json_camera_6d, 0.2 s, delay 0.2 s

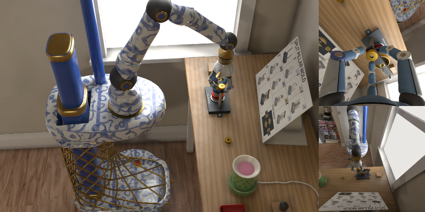R 274 -89 1888, 2 66 75, -48 -65 59, 43, tips 0 -29 146, 26 14 147, -26 15 147. Base. Camera 1537, -2 -66 -75
{"arm": {"position": [0.274, -0.089, 1.888], "rotation": [-0.875, 0.371, -0.311, -0.484, -0.650, 0.586], "gripper": 0.043, "thumb": [0.000, -0.029, 0.146], "index": [0.026, 0.014, 0.147], "middle": [-0.026, 0.015, 0.147]}, "base": [0.000, 0.000, 0.000]}

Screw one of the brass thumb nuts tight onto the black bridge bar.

{"arm": {"position": [0.274, -0.089, 1.888], "rotation": [-0.114, 0.743, -0.660, -0.993, -0.073, 0.089], "gripper": 0.032, "thumb": [0.000, -0.025, 0.147], "index": [0.021, 0.011, 0.147], "middle": [-0.021, 0.012, 0.147]}, "base": [0.000, 0.000, 0.000]}
